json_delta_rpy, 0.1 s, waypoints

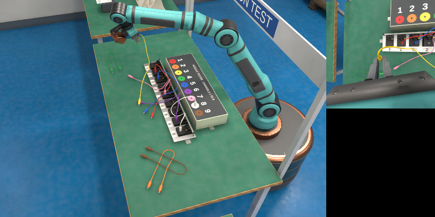R 833 -271 1026, -36 -27 -90, -35 93 -14, 12. Base. Camera 925 1175 1962, -11 -68 -72, -99 17 0

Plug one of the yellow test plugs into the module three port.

{"arm": {"position": {"x": 3.4, "y": -1.2, "z": 8.5}, "rotation": {"roll": -0.4, "pitch": -0.7, "yaw": 0.2}, "grip": 0.00}, "base": {"forward": 0.4, "left": 0.5, "turn_left": 0.0}}
